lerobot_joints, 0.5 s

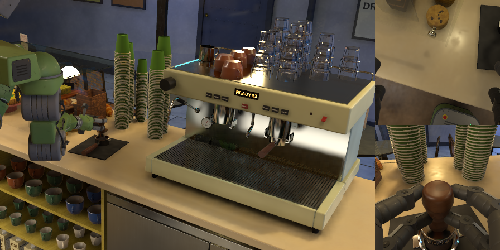R joints -40 14 45 33 99 52 -31, 713 121 121, 97 -4 -26, -4 -100 0, 26, tips 19 -21 146, 18 22 146, -18 15 145, -18 -14 144. L joints 16 -27 92 78 114 155 -156, 488 313 254, 45 12 -88, 26 -96 0, 126, tips 18 74 147, 18 -74 147, -18 -74 147, -18 74 147. Torso joints 784. Camera -868 -1275 901, 81 47 -35, 52 -85 6
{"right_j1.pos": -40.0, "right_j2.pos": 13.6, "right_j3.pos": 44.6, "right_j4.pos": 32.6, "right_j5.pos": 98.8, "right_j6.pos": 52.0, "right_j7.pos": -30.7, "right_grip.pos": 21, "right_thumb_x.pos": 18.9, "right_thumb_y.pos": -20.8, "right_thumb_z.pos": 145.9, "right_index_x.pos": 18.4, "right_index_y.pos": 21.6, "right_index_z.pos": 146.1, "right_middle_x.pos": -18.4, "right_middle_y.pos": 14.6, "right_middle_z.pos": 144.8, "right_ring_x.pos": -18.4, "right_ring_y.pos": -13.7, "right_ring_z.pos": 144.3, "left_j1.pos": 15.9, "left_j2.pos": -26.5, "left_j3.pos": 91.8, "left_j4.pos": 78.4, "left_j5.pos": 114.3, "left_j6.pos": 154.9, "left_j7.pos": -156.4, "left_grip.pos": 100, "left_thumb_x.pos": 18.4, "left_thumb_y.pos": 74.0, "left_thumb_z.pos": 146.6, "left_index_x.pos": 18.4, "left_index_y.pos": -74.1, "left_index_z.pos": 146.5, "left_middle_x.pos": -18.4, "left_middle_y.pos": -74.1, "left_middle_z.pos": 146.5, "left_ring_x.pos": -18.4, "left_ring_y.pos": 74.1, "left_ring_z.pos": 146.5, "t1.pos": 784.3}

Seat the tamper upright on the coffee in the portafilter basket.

{"right_j1.pos": -40.3, "right_j2.pos": 13.7, "right_j3.pos": 42.6, "right_j4.pos": 32.8, "right_j5.pos": 97.0, "right_j6.pos": 51.5, "right_j7.pos": -27.9, "right_grip.pos": 9, "right_thumb_x.pos": 18.0, "right_thumb_y.pos": 8.6, "right_thumb_z.pos": 131.4, "right_index_x.pos": 18.9, "right_index_y.pos": -20.8, "right_index_z.pos": 121.6, "right_middle_x.pos": -17.4, "right_middle_y.pos": -15.4, "right_middle_z.pos": 128.7, "right_ring_x.pos": -17.4, "right_ring_y.pos": 14.3, "right_ring_z.pos": 129.3, "left_j1.pos": 15.9, "left_j2.pos": -26.7, "left_j3.pos": 91.9, "left_j4.pos": 78.5, "left_j5.pos": 114.3, "left_j6.pos": 154.9, "left_j7.pos": -156.5, "left_grip.pos": 100, "left_thumb_x.pos": 18.4, "left_thumb_y.pos": 74.0, "left_thumb_z.pos": 146.6, "left_index_x.pos": 18.4, "left_index_y.pos": -74.1, "left_index_z.pos": 146.5, "left_middle_x.pos": -18.4, "left_middle_y.pos": -74.1, "left_middle_z.pos": 146.5, "left_ring_x.pos": -18.4, "left_ring_y.pos": 74.1, "left_ring_z.pos": 146.5, "t1.pos": 784.4}
